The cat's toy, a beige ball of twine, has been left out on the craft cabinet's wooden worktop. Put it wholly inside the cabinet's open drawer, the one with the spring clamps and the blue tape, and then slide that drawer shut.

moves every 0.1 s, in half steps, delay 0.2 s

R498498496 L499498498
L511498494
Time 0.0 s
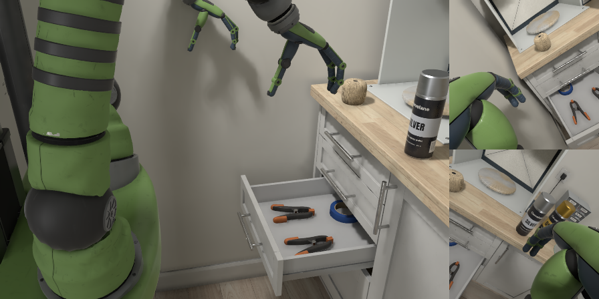C528 R538585472500600500598500518118t515472641i523610644m506610644e458497394 L486592593500600500402500482118t515527641i523390644m506390644e407499523

L529500492501500497500
L560502485
L589504481502502495500
L614506477
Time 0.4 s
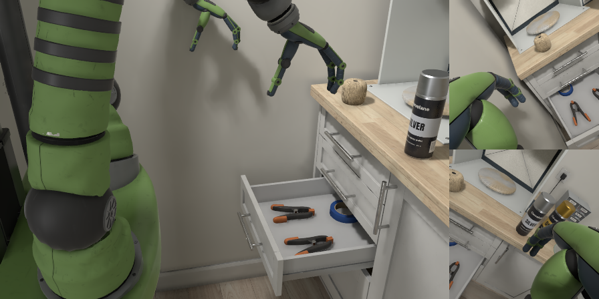C528 R538584472500600500598500518118t515472641i523610644m506610644e458497394 L489592592500600500402500481118t515527641i523390644m506390644e407499523

L630506473501504493500
L636506470501502493500
L640506470503502492500
L642506469503502492500
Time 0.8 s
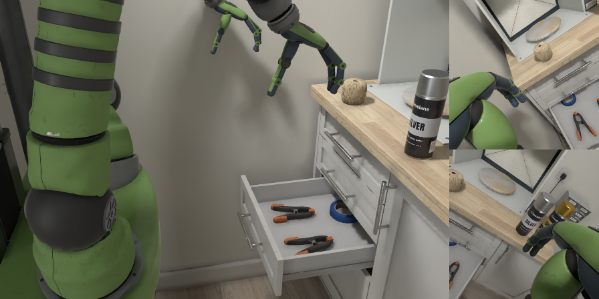C528 R538585472500600500598500518118t515472641i523610644m506610644e458497394 L508593589503600500402503483118t515527641i523390644m506390644e414501529

L642506469503504492500
L640506470503504492500
L640506470503502492500
L640508470503502492500
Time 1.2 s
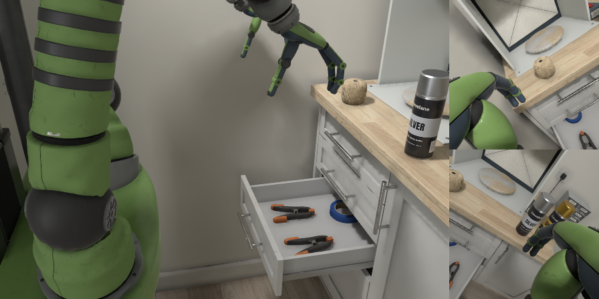C528 R538585472500600500598500518118t515472641i523610644m506610644e457497394 L531595585506600501401506484118t515527641i523390644m506390644e426504536

L642508469502502490500
L640508470502504490500
L640508470502504490500
L637514469502504490500
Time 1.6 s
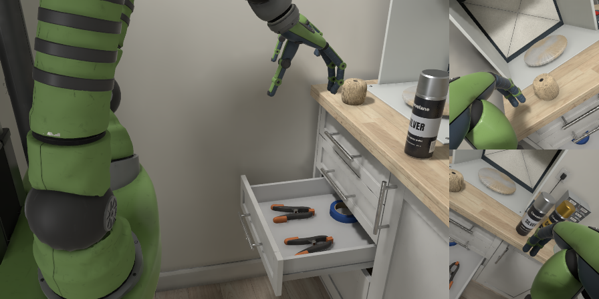C528 R538585472500600500598500518118t515472641i523610644m506610644e457497394 L555596580510599501402510486118t515527641i523390644m506390644e441509541

L636520470
L626526473501502493500
L611528476
L586526480502500495500
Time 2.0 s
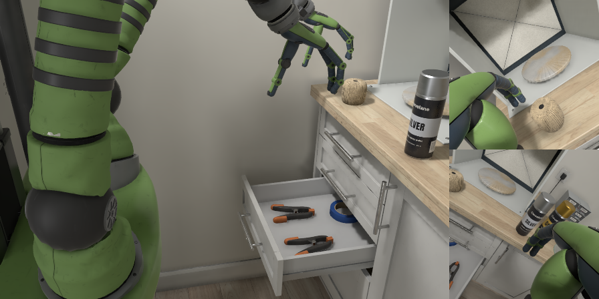C528 R538585472500600500598500518118t515472641i523610644m506610644e457497394 L578599576514599501402514488118t515527641i523390644m506390644e457516542

R497498499 L564520485
L539512489503500496500
hold
hold
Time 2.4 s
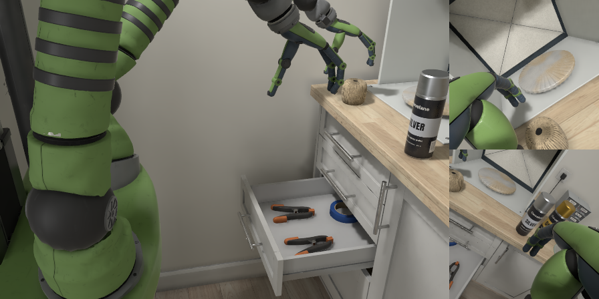C528 R538585472500600500598500518118t515472641i523610644m506610644e457497394 L592604573516599502402516488118t515527641i523390644m506390644e471524542

L499498498
hold
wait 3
L498494496
L495494496
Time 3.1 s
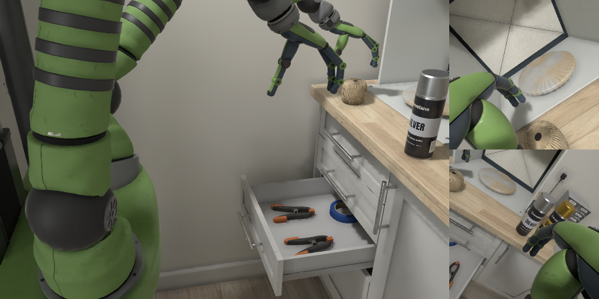C528 R538585473500600500598500518118t515472641i523610644m506610644e457497394 L594604573517599502402517488118t515527641i523390644m506390644e473526541

hold
hold
hold
L499500498m500501500
L504514498t500496502i500505500m500505500
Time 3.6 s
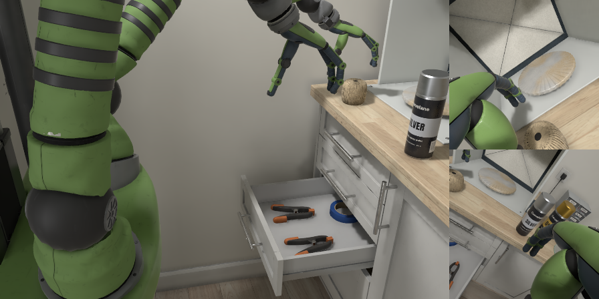C528 R538585473500600500598500518118t515472641i523610644m506610644e457497394 L594604572517599502402517488118t515527641i523390644m506390644e473525541

L509532500
L514552502499502498500i500505500m500505500
L517566502t500494501i500505500m500505500
L514574502t500494500i500505500m500505500
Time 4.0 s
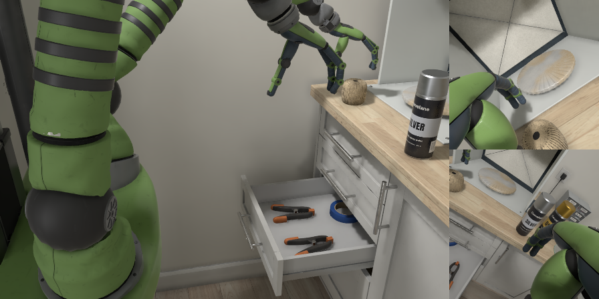C528 R538585473500600500598500518118t515472641i523610644m506610644e457497394 L595607573517599502402517488114t515524642i523394644m506394644e474527542

L509574500t500495500i500505500m500505500
L505564497t500496500i500505500m500505500
L502548499t499497503i500505500m500505500
L502528499t500495500i500505500m500505500
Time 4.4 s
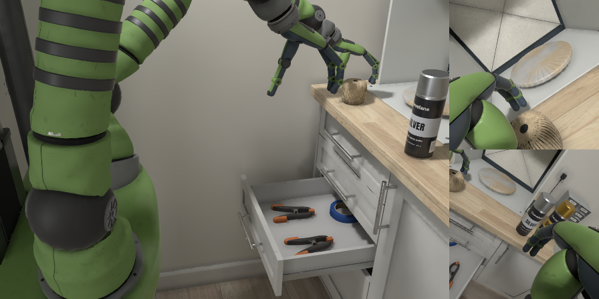C528 R538585473500600500598500518118t515472641i523610644m506610644e457497394 L597619573518598502402518489102t516517643i523400644m506400644e478533545

Lt500498500i500505500m500505500
Lt500495498i500505500m500505500
Li500505500m500505500
Li500505500m500505500
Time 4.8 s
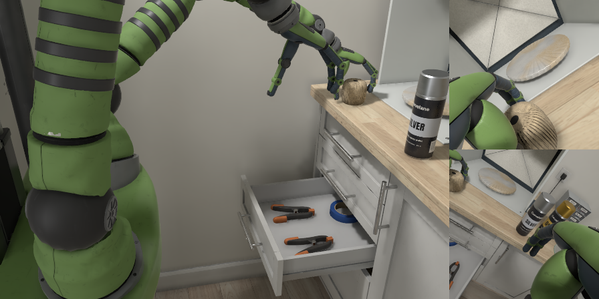C528 R538585473500600500598500518118t515472641i523610644m506610644e457497394 L598625573518598502402518489091t515513644i523407644m506407644e479536547

Li500505500m500505500
Lt500498499i500505500m500505500
Li500501500m501500500
Lt500493503i500505500m500502500
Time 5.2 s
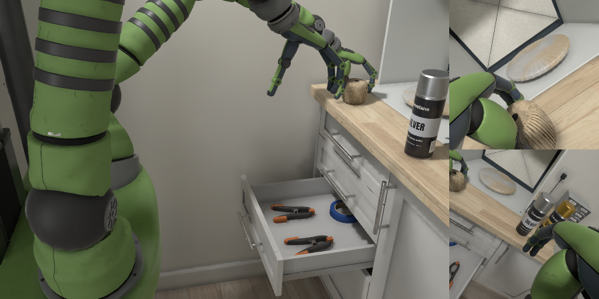C528 R538585473500600500598500518118t515472641i523610644m506610644e457497394 L598625573518598502402518489085t515512643i523412644m506413644e479536547

Lt500486504i499508499m500504499
Lt501482505i499512499m500506499
Li499512499m500507499
L496488497t501486503i499513499
L494474497t500488502
